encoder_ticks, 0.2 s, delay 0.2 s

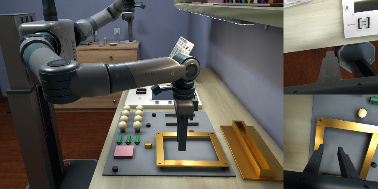R joints 84 61 -83 84 88 -91 23, 631 -491 79, 0 3 -100, 1 100 3, 39. L joints 120 67 -87 128 -61 106 -113, 402 337 302, 0 0 -100, 0 -100 0, 0. Torso joints 638. Base. Camera 542 -1169 512, -5 93 -36, 100 4 -3
3005,2743,1103,3007,3054,1015,2313,39,3412,2806,1062,3510,1354,3249,757,0,638,0,0,2048

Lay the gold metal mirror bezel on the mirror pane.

2986,2756,1102,2958,3034,1030,2252,39,3412,2806,1062,3510,1354,3249,757,0,638,0,0,2048
